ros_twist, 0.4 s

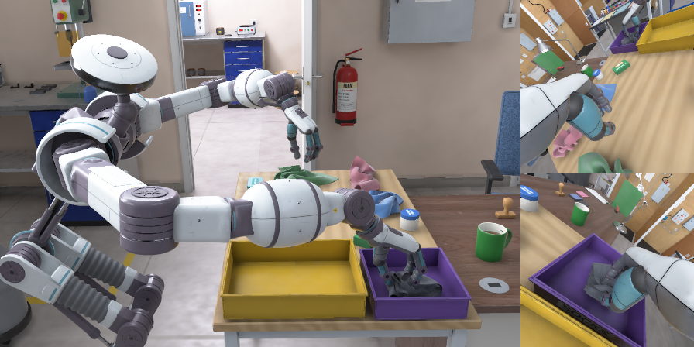R 914 -422 46, 5 0 -100, 100 9 5, 17, tips 22 43 152, 30 80 154, 6 80 154. L 721 159 166, 0 0 -100, -76 64 0, 24, tips 22 -36 153, 30 -80 155, 6 -80 155. Base. Camera 621 -1490 757, -3 93 -37, 100 2 -3

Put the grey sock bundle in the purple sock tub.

right_twist: {linear: {x: -0.012, y: -0.001, z: 0.012}, angular: {x: -0.01, y: 0.09, z: 0.00}}
right_gripper: {position: 0.021}
right_thumb: {thumb_x: 0.001, thumb_y: -0.011, thumb_z: 0.003}
right_index: {index_x: 0.000, index_y: 0.004, index_z: 0.003}
right_middle: {middle_x: 0.000, middle_y: 0.000, middle_z: 0.000}
left_twist: {linear: {x: 0.000, y: 0.000, z: 0.000}, angular: {x: 0.00, y: 0.00, z: 0.00}}
left_gripper: {position: 0.024}
left_thumb: {thumb_x: 0.000, thumb_y: 0.000, thumb_z: 0.000}
left_index: {index_x: 0.000, index_y: 0.000, index_z: 0.000}
left_middle: {middle_x: 0.000, middle_y: 0.000, middle_z: 0.000}
cmd_vel: {linear: {x: 0.000, y: 0.000}, angular: {z: 0.000}}
